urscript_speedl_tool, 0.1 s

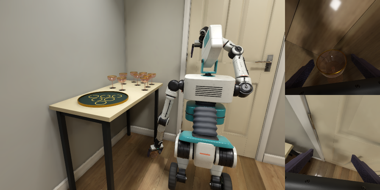R 548 49 1521, 11 80 59, 97 4 -23, 128. L 121 1073 1410, -14 91 40, -94 0 -34, 124. Base. Camera 1114, 0 28 96, 100 0 0

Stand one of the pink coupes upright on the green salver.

speedl(in_tool([0.000, 0.000, 0.000, 0.00, 0.00, 0.00]), a=5) # right
rq_move(0) # right
speedl(in_tool([0.002, -0.002, -0.001, 0.00, 0.00, 0.00]), a=5) # left
rq_move(88) # left
set_base([0.000, 0.000, 0.00])
